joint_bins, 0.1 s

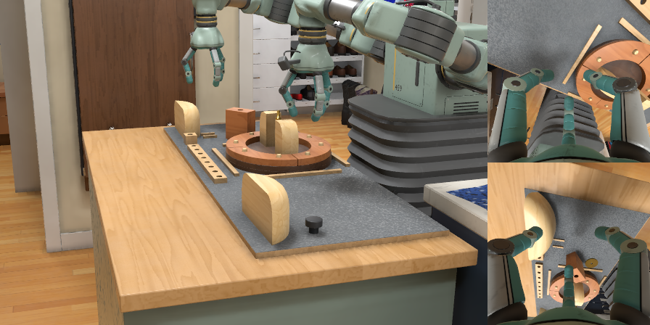R joints 114 47 -104 77 -116 121 7, 548 -355 161, -1 0 -100, -94 34 1, 90, tips 0 -53 146, 46 27 147, -46 27 147. L joints 111 42 -89 110 -112 121 -3, 443 188 169, 1 -1 -100, 86 -51 1, 54, tips 0 35 147, 30 -17 146, -30 -17 147. Torso joints 277. Base. Camera 975 1565 479, -26 -93 -28, -96 27 0

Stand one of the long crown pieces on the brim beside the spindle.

125 121 125 114 131 124 99 162 128 128 128 128 128 128 128 128 128 135 140 122 126 126 133 111 96 128 128 128 128 128 128 128 128 128 128 128 128 128
